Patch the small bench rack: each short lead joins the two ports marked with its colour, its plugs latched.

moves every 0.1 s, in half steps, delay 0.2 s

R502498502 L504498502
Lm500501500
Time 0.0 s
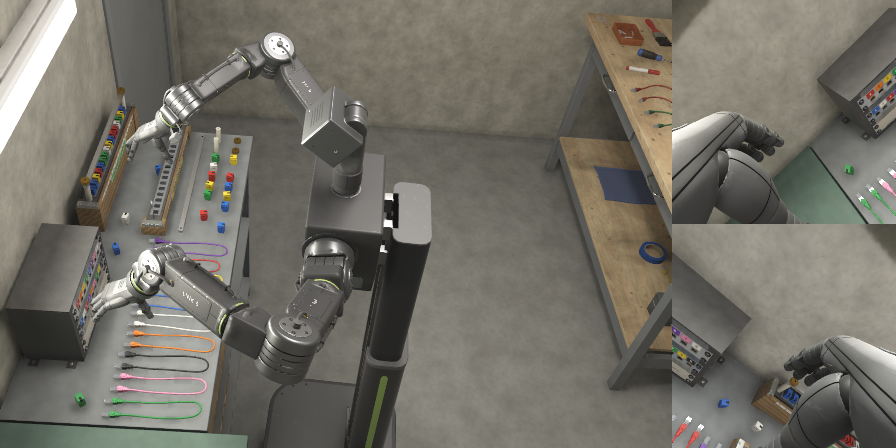C546 R410796586500600500400500506080t513490603i518589604m503590605r489590602l476588586e483751643 L420794466500600500600500494081t513510603i518411604m503410605r489410602l476412586e505750420

Li498500500m500516499r500509501l500502501
Li496500500m500537488r500536496l502520506
R504500500 L502498500i496500500m501547468r502554473l505545497
Li497500500m502536463r502545457l506552473
Lm501517472r502521461l504534460
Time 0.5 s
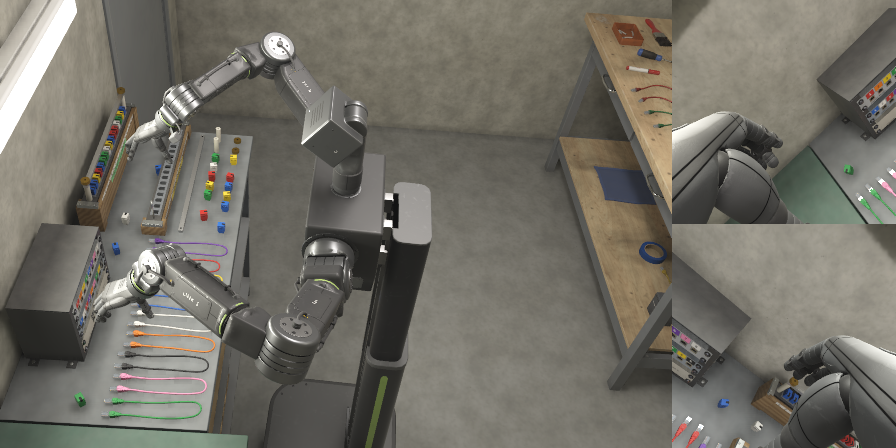C546 R409796586500600500400500506080t513490603i518589604m503590605r489590602l476588586e483750643 L421794466501600500600499494074t513510603i515411604m503437600r489433602l477424590e505750420

hold
Lm500501494l500500487
Lm500500496r500500496l500499495
Lt500494501i500505501
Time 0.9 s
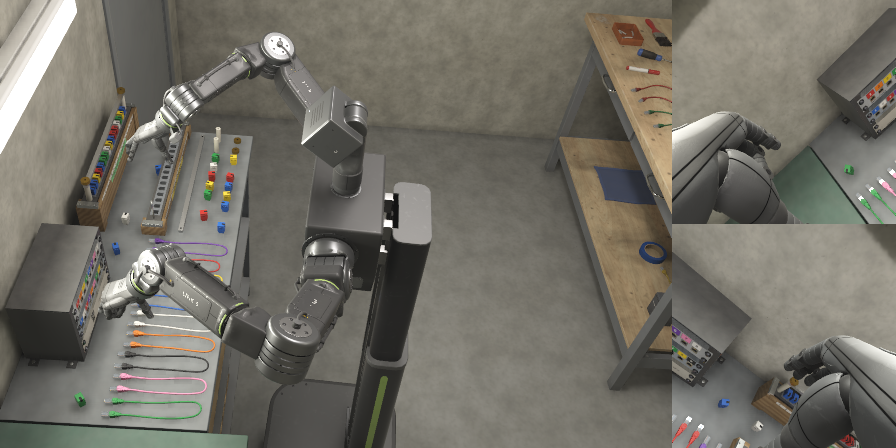C546 R410796586500600500400500506080t513490603i518589604m503590605r489590602l476588586e483751643 L420794466501600500600499494061t513511603i513411604m505464566r491467559l482468553e505750420

Lt500489501i500511501
Lt500488501i500512501
Lt500487500i500513500
Lt500488500i500513500
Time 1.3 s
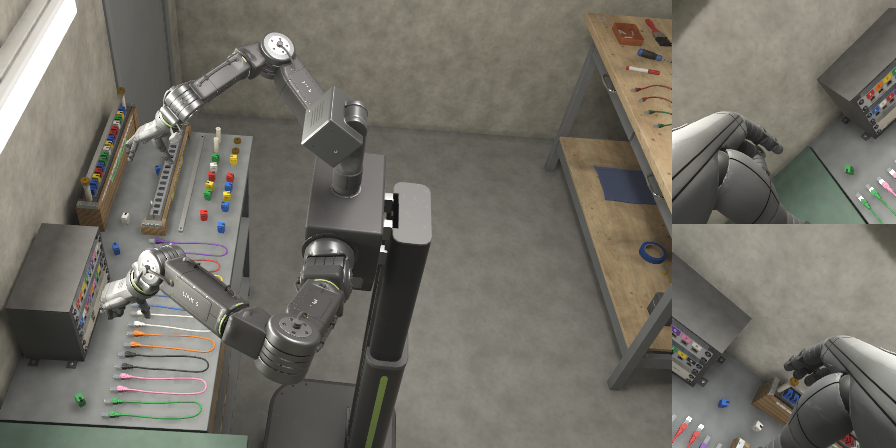C546 R410796586500600500400500506080t513490603i518589604m503590605r489590602l476588586e483751643 L420794466501600500600499494049t513503604i513419605m505463562r491467556l482467550e505750420

Lt500487500i500513500
Lt500487500i500512500
Lt500489500i500511500
Lt500492500i500505500
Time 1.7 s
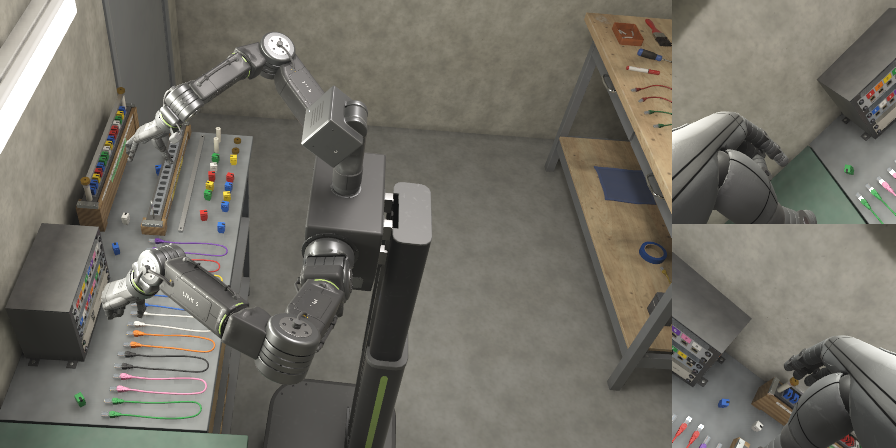C546 R410796586500600500400500506080t513490603i518589604m503590605r489590602l476588586e483751643 L420794466501600500600499494026t513488605i513435605m505463562r491467556l482467550e505750420

Lt500498500i500505500
Lt500497500
Lt500496499i500506499
Lt501485496i502515496m501500498r500500498l501500498
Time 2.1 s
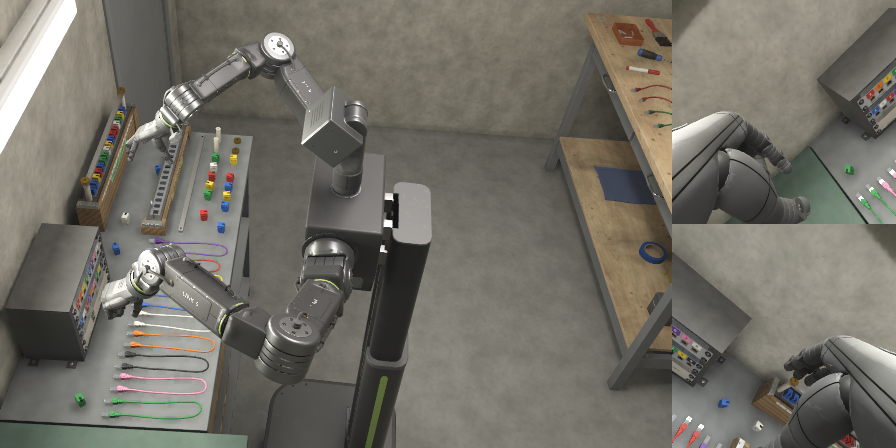C546 R410796586500600500400500506080t513490603i518589604m503590605r489590602l476588586e483751643 L420794466501600500600499494014t513480605i513443605m505464562r491467556l482467550e505750420

Lt500497499i500503499m501500500r500499500l501500500
Lt501491498i501508498m500500499r500499498l500500499
Lt499507502i498491502m500500501r500500501l500500501
hold
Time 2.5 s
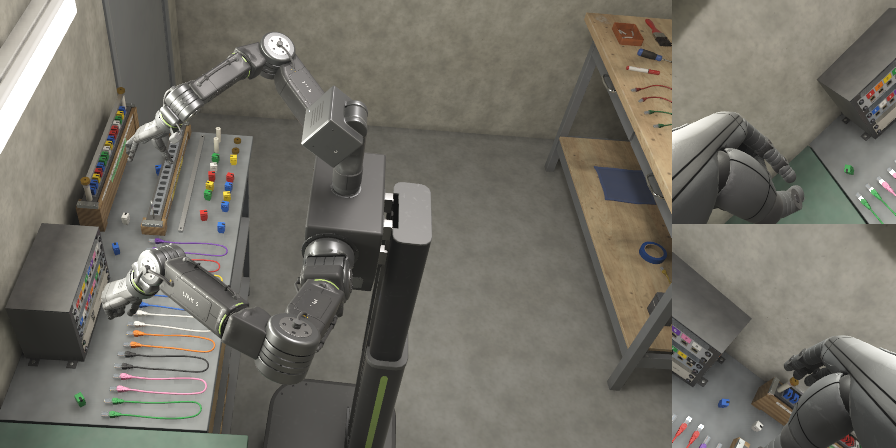C546 R410796586500600500400500506080t513490603i518589604m503590605r489590602l476588586e483751643 L420794466501600500600499494001t513471603i514452603m506464561r492466555l482467549e505750420

Lm500500501r500500501
hold
Lt500501500
hold
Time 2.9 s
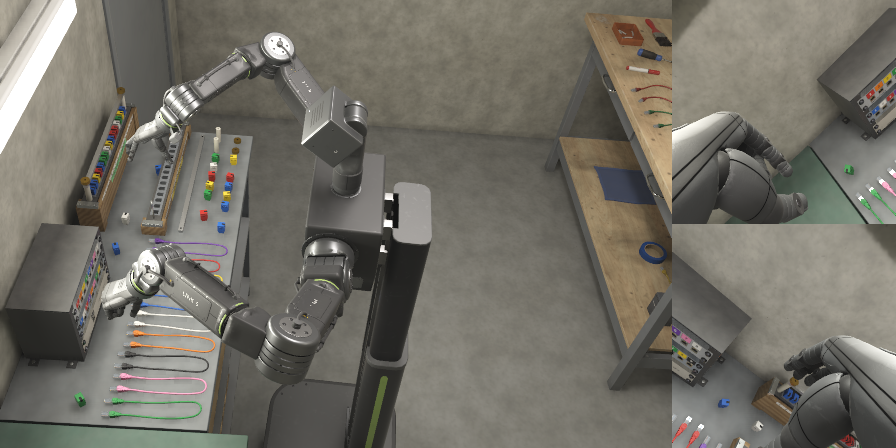C546 R410796586500600500400500506080t513490603i518589604m503590605r489590602l476588586e483751643 L420794466501600500600499494010t512477604i513445605m505463562r492466555l482467550e505750420

hold
hold
L506498502
hold
hold
L504498502
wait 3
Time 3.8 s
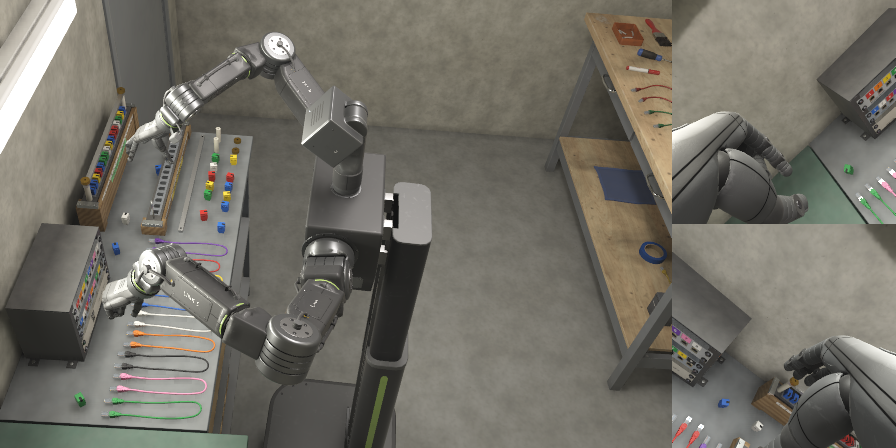C546 R410796586500600500400500506080t513490603i518589604m503590605r489590602l476588586e483751643 L421794466501600500600499494010t512477604i513445605m505463562r492466555l482467550e505750419

B499499496
B499498489
B498497481
B497497474
B495495468
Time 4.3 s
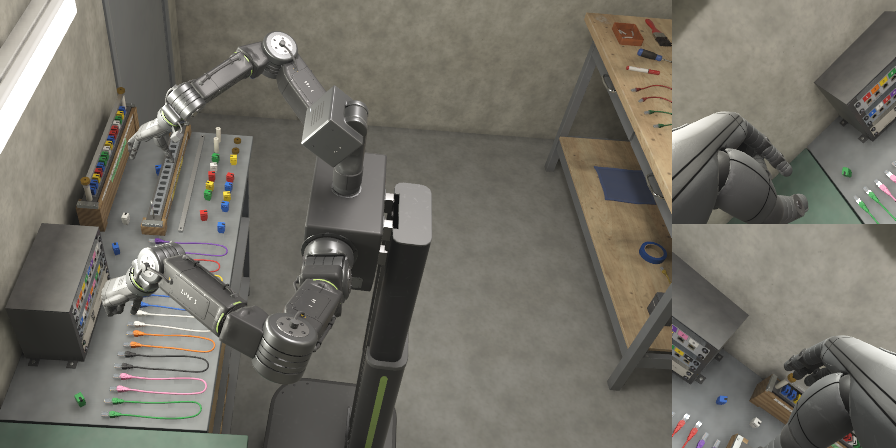C546 R411796589500600500400500508080t513490603i518589604m503590605r489590602l476588586e484750644 L420794469501600500600499492010t512477604i513445605m505463562r492466555l482467550e504750420

B494494461
B493493454
B493493448
B492492442
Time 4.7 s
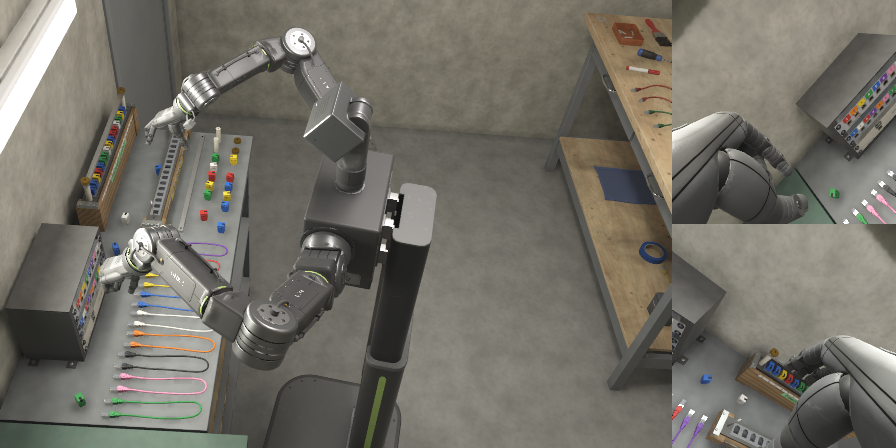C546 R419796604500600500402500519080t513490603i518589604m503590605r489590602l476588586e496750651 L416794484501600500598499482010t512477604i513445605m505463562r492466555l482467550e495750426

B491491437
B491490432
B490489428
B489489424
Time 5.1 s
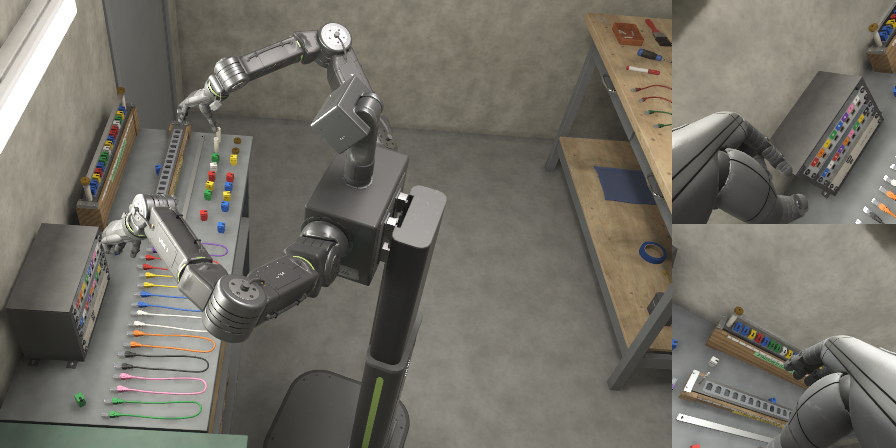C546 R434796625500600500406500533080t513490603i518589604m503590605r489590602l476588586e520750661 L412794507501600500594499467010t512477604i513445605m505463562r492466555l482467550e481750439

B489489421
B489489418
B488488416
B487487415
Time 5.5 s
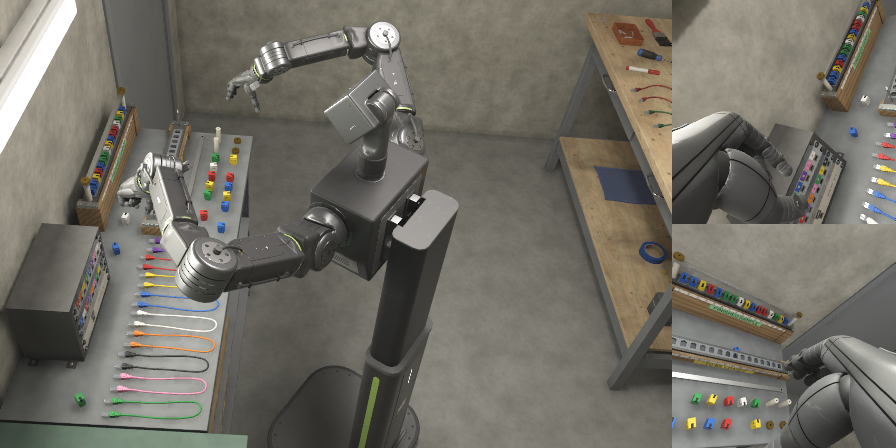C546 R465796655500600500417500556080t513490603i518589604m503590605r489590602l476588586e553750667 L414794546501600500583499444010t512477604i513445605m505463562r492466555l482467550e465750459

B487487414
B488488414
B488488414
B488488416
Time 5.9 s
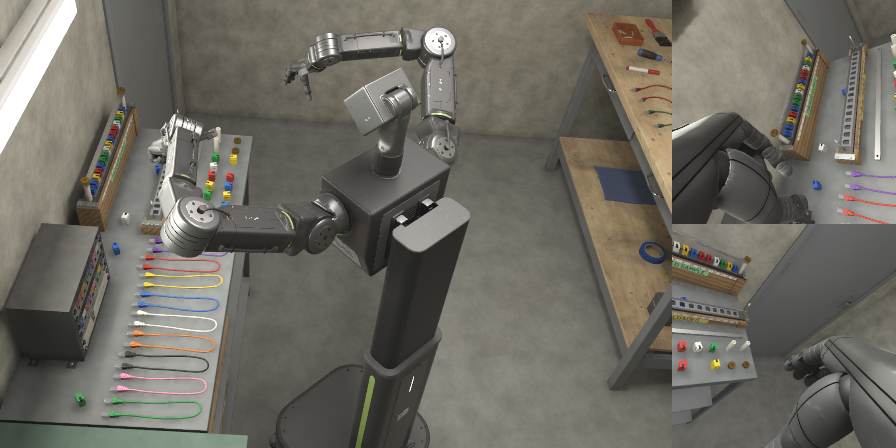C546 R503796675500600500434500575080t513490603i518589604m503590605r489590602l476588586e590750665 L426794583501600500566499425010t512477604i513445605m505463562r492466555l482467550e454750486

B488488418
B489489421
B489489423
B490490427
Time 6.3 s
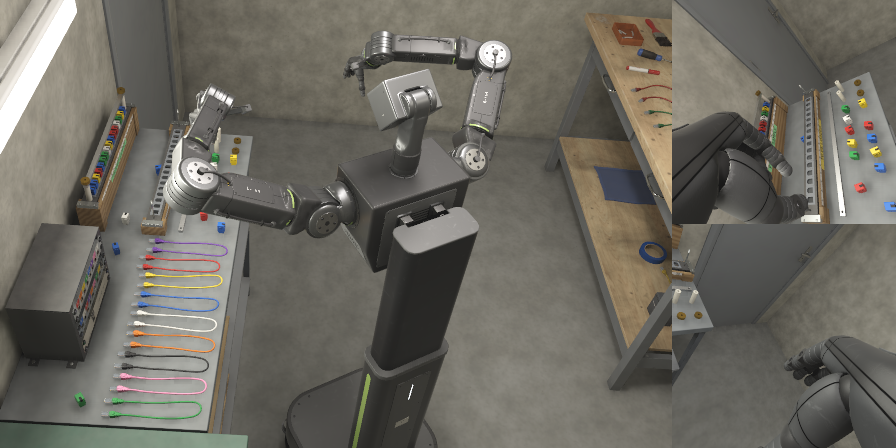C546 R544796685500600500454500589080t513490603i518589604m503590605r489590602l476588586e626751654 L447794614500600499546499411010t512477604i513445605m505463562r492466555l482467550e450750514

B490490431
B491491436
B492491441
B493492447
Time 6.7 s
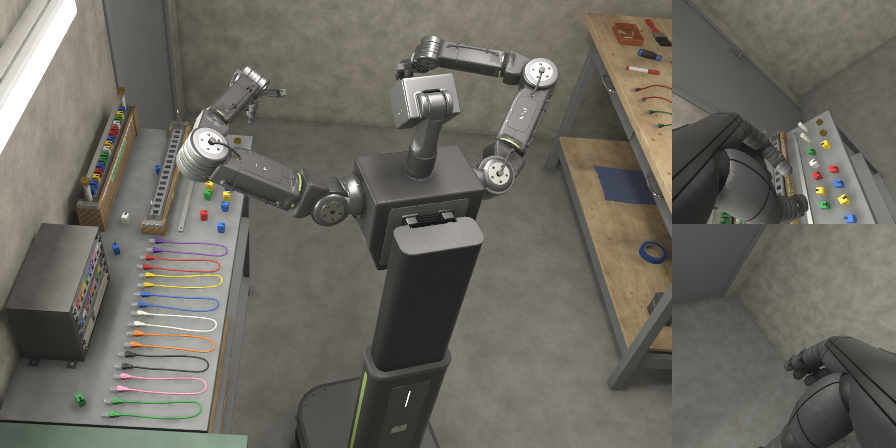C546 R580796686500600500474500597080t513490603i518589604m503590605r489590602l476588586e654751637 L470794637500600499526499403010t512477604i513445605m505463562r492466555l482467550e451750539

B493493454
B494495460
B495495466
B497496473
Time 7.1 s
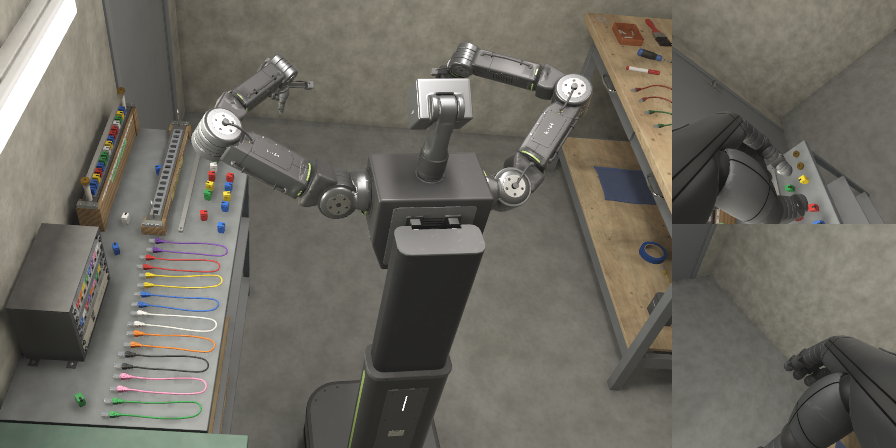C546 R605796682500600500489500599080t513490603i518589604m503590605r489590602l476588586e672751621 L489794650500600499511499401010t512477604i513445605m505463562r492466555l482467550e456750557

B498497481
B499498488
hold
hold
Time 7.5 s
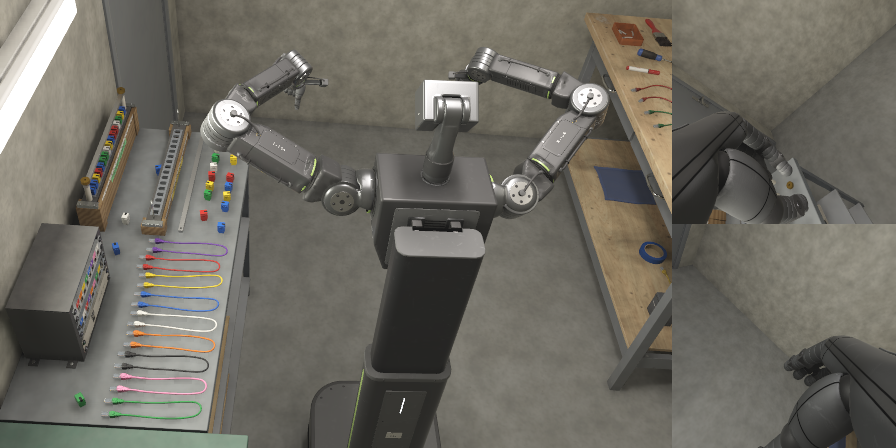C546 R617796678500600500496500600080t513490603i518589604m503590605r489590602l476588586e680751612 L499794655500600499504499400010t512477604i513445605m505463562r492466555l482467550e460750566

hold
hold
hold
hold
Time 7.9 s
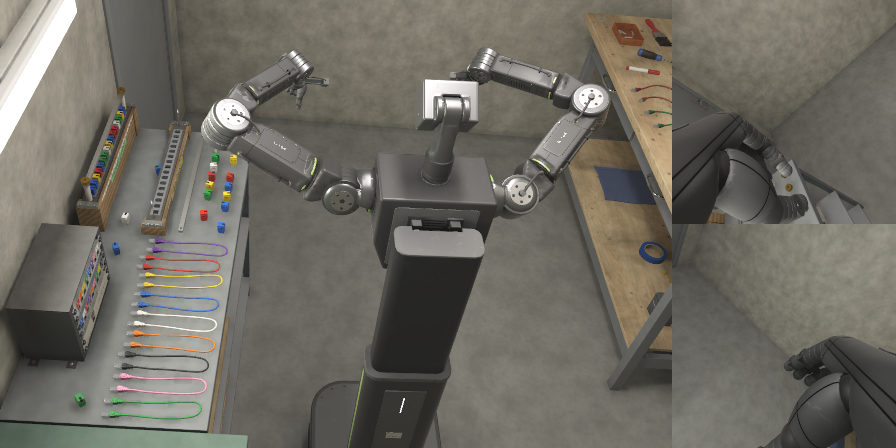C546 R617796678500600500497500600080t513490603i518589604m503590605r489590602l476588586e681751611 L499794655500600499503499400010t512477604i513445605m505463562r492466555l482467550e461750567

R502500498
R502510498e498512502 L502508498e502508502
R500526498e498528502 L500526498e502524502
R500544496e498546502 L500544496e502542502
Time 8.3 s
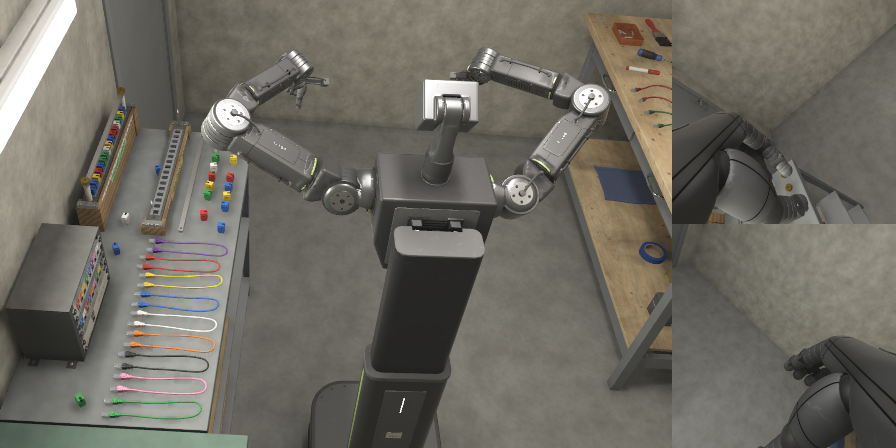C546 R617796678500600500497500600080t513490603i518589604m503590605r489590602l476588586e681751611 L499794655500600499503499400010t512477604i513445605m505463562r492466555l482467550e461750567

R500554498e500556502 L500556496e500554502
R502556498e500558502 L502556498e500556502
R502546498e498550500 L502546498e502548502
R502528496
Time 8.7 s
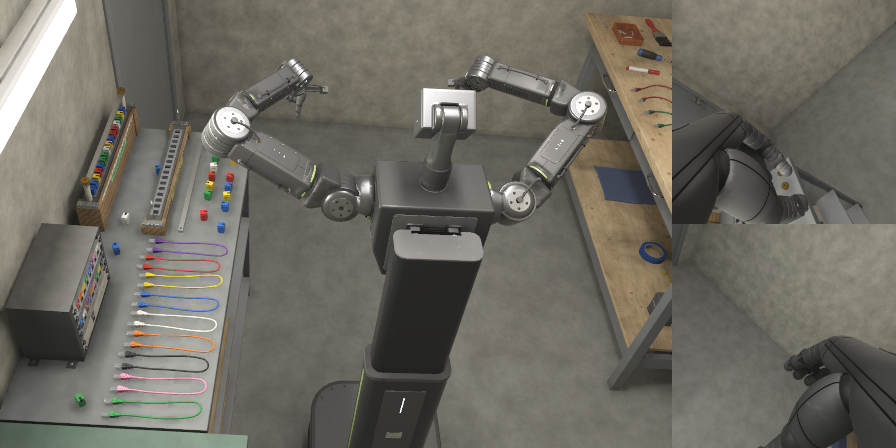C546 R617803678500600500497500600080t513490603i518589604m503590605r489590602l476588586e681756611 L499801655500600499503499400010t512477604i513445605m505463562r492466555l482467550e461755567

hold
hold
hold
hold
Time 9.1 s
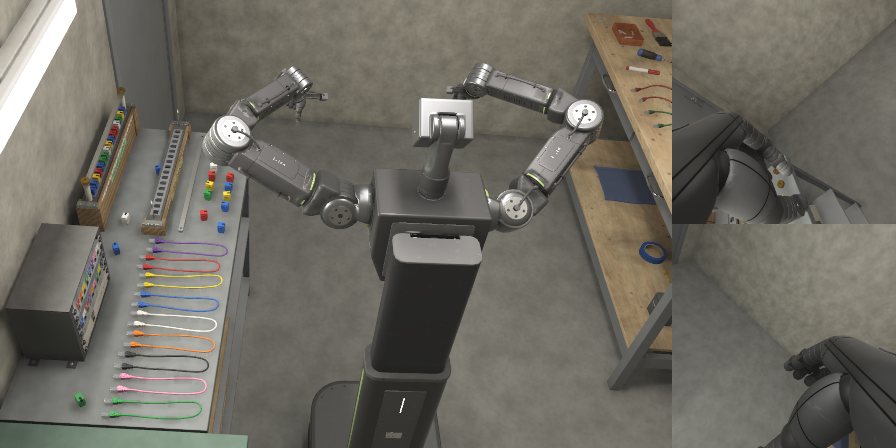C546 R617807678500600500497500600080t513490603i518589604m503590605r489590602l476588586e681762611 L499806655500600499503499400010t512477604i513445605m505463562r492466555l482467550e461761567

hold
E506499
E525496
L500500496 E553492
E585487
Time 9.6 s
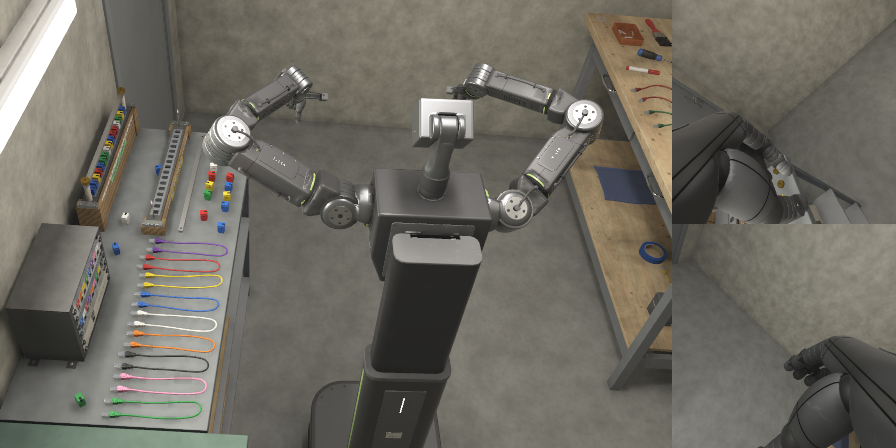C546 R617807678500600500497500600080t513490603i518589604m503590605r489590602l476588586e681762611 L499806655500600499503499400010t512477604i513445605m505463562r492466555l482467550e461761567

E615482
E638479
E654477
E660476
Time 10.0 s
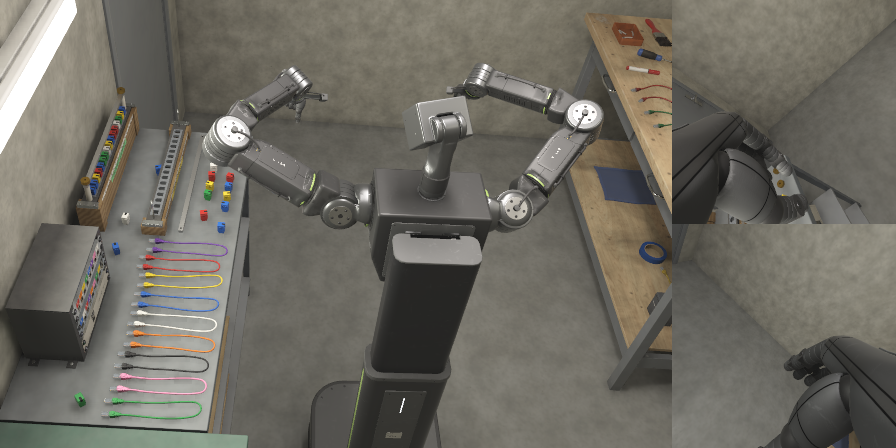C546 R617807678500600500497500600080t513490603i518589604m503590605r489590602l476588586e681762611 L499806655500600499503499400010t512477604i513445605m505463562r492466555l482467550e461762567

E657476
E644478
E623481
E594485
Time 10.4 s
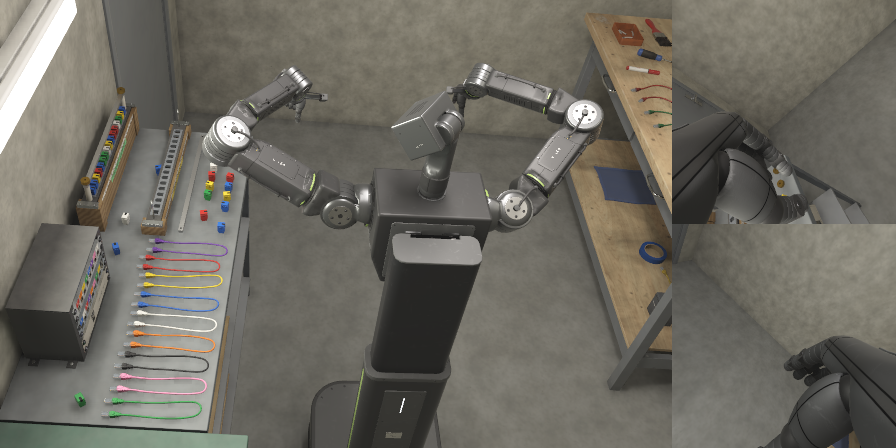C546 R617807678500600500497500600080t513490603i518589604m503590605r489590602l476588586e681762611 L499806655500600499503499400010t512477604i513445605m505463562r492466555l482467550e461762567

E560491
hold
hold
hold
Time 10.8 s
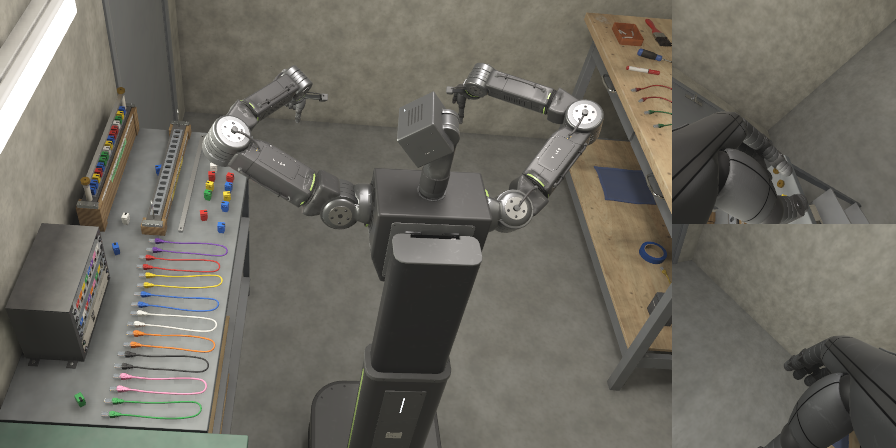C546 R617807678500600500497500600080t513490603i518589604m503590605r489590602l476588586e681762611 L499806655500600499503499400010t512477604i513445605m505463562r492466555l482467550e461762567

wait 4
L502498498
L502494498504500498500
L500488500508500496500e492516496
L498480502514502493500e484532493
L496472502520502491500e479546491
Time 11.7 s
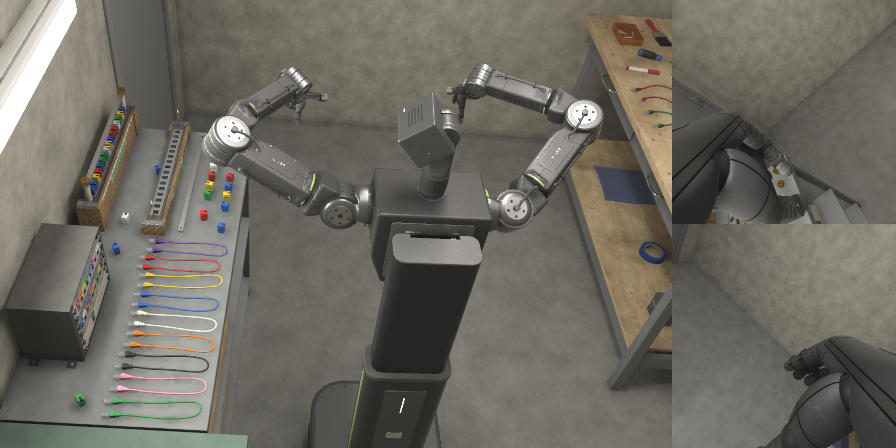C546 R617807678500600500497500600080t513490603i518589604m503590605r489590602l476588586e681762611 L499806655500600500503500400010t512477604i513445605m505463562r492466555l482467550e461762567

L492464502525502489500e473564485
L486454503531500486500e471578480
L478446501539498482500e471596478
L470436500545494480500e473610475
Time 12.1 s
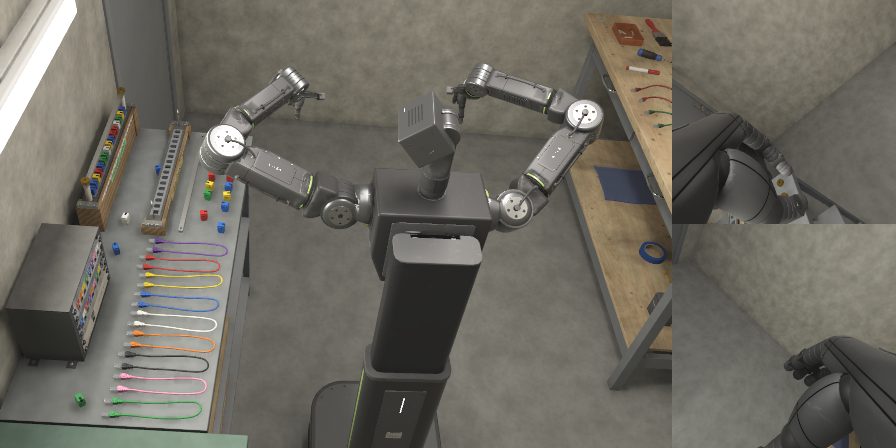C546 R617807678500600500497500600080t513490603i518589604m503590605r489590602l476588586e681762611 L499802656505600509503509400010t512477604i513445605m505463562r492466555l482467550e457768565

L458430494551490477500
L443426487555486475500
L427424478559480473500
L410426467562474469500e513666483
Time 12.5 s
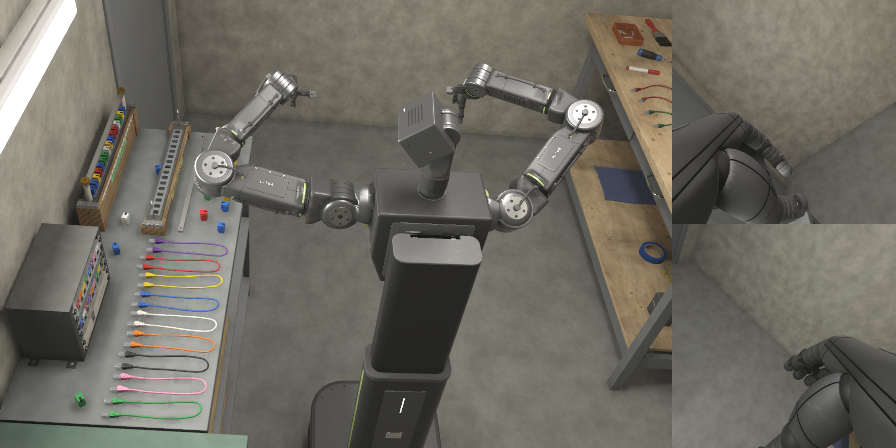C546 R617807678500600500497500600080t513490603i518589604m503590605r489590602l476588586e681762611 L495793658515594531507530405010t512477604i513445605m505463562r492466555l482467550e453785561

L391436454562466467500e529674488
L373452439562458463500e550680493
L358474423560450459500e570684502
L347502408558442453500e593682511
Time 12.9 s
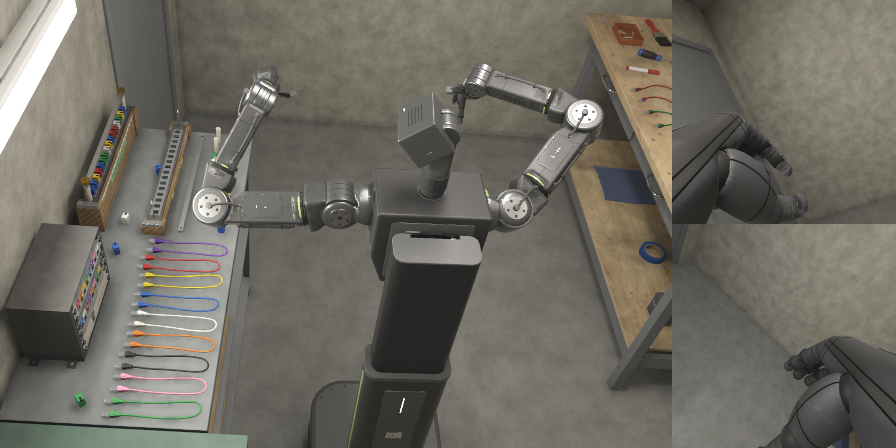C546 R617807678500600500497500600080t513490603i518589604m503590605r489590602l476588586e681762611 L482780655523575562525557422010t512477604i513445605m505463562r492466555l482467550e454811558

L342536394551436449500e615676520
L342572382545430448500e636664529
L340604358536420454500e654648542
L338636322520406467500e669626561
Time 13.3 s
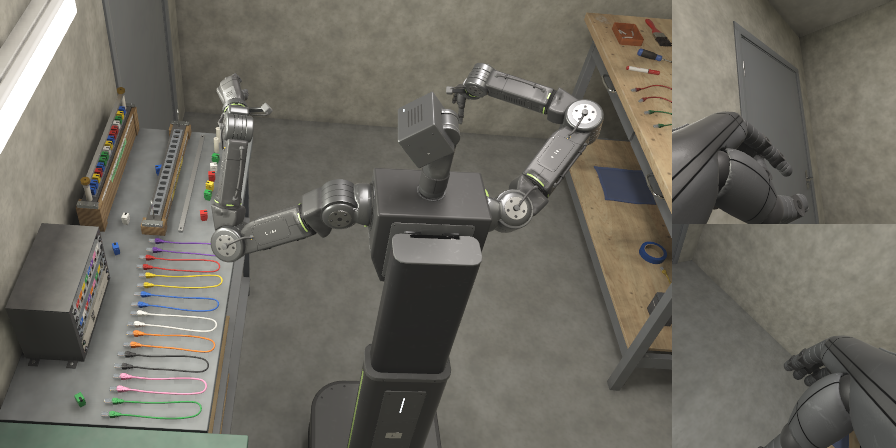C546 R617807678500600500497500600080t513490603i518589604m503590605r489590602l476588586e681762611 L458777643516546587559567454010t512477604i513445605m505463562r492466555l482467550e466840559

L338660270489384487500e665592587
L356680229452370499500e642554607
L392700203421368486500e612520618
L429704215434374455500e576492618
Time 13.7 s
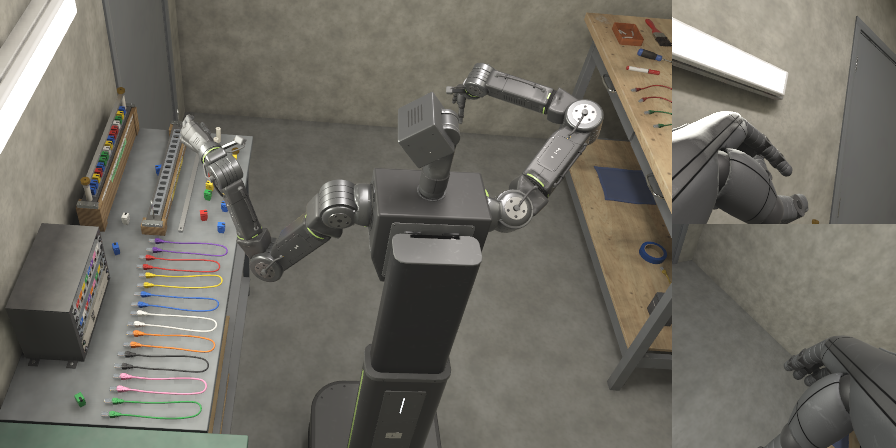C546 R617807678500600500497500600080t513490603i518589604m503590605r489590602l476588586e681762611 L430795617479531593582557499010t512477604i513445605m505463562r492466555l482467550e491862567

L455684254479380435500e540474606
L471652299523384437500e511464594
L485624335545386450500e494458580
L501606364548392461500e488456571
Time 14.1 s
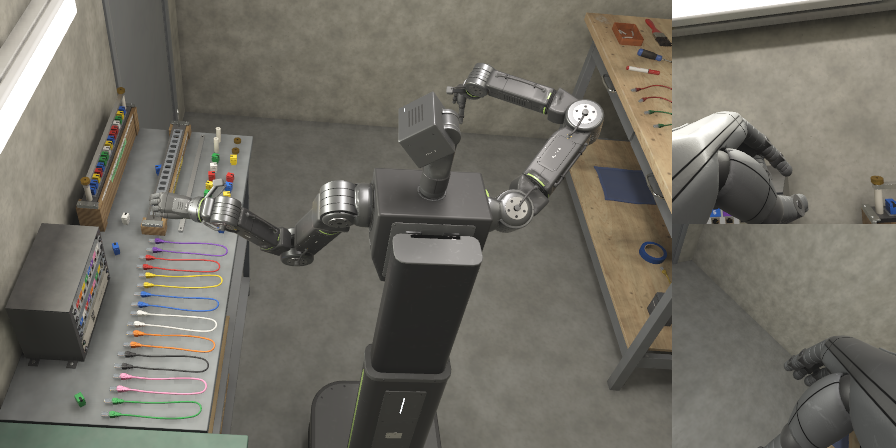C546 R617807678500600500497500600080t513490603i518589604m503590605r489590602l476588586e681762611 L413826571437562547577550539010t512477604i513445605m505463562r492466555l482467550e505863584

L512594385543400472500e487456563
L521582407533412478500e487460555
L526570425525424485500e488462547
L527558442517436487500e488466541
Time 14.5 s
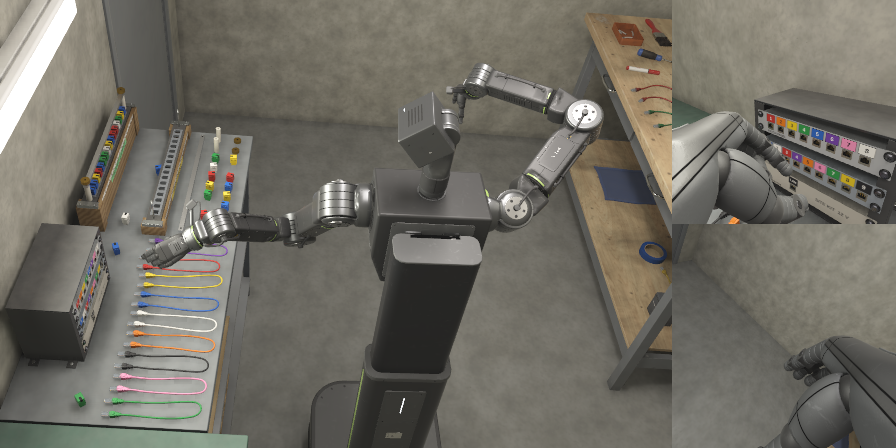C546 R617807678500600500497500600080t513490603i518589604m503590605r489590602l476588586e681762611 L411845547432569525549517586010t512477604i513445605m505463562r492466555l482467550e505857595

L526546457513448489500e490470533
L522534467510460493500
L517522475506472496500
L511514483502482498500
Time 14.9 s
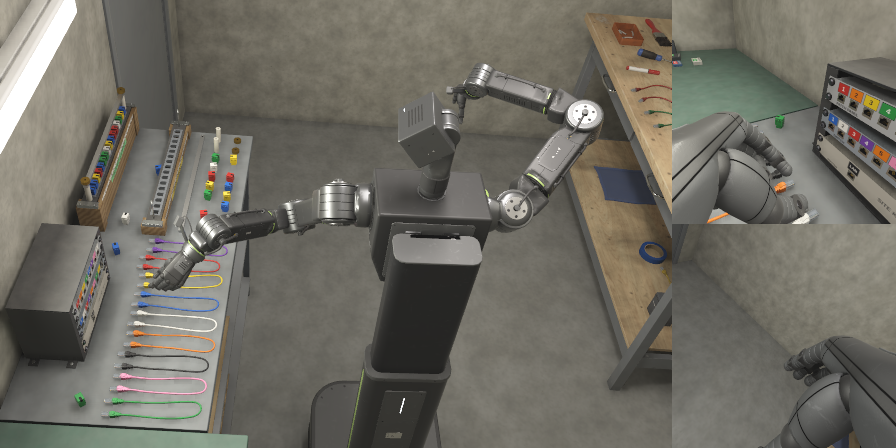C546 R617808678500600500497500600080t513490603i518589604m503590605r489590602l476588586e681762611 L416856537432573508515503599010t512477604i513445605m505463562r492466555l482467550e503852601

hold
hold
hold
hold
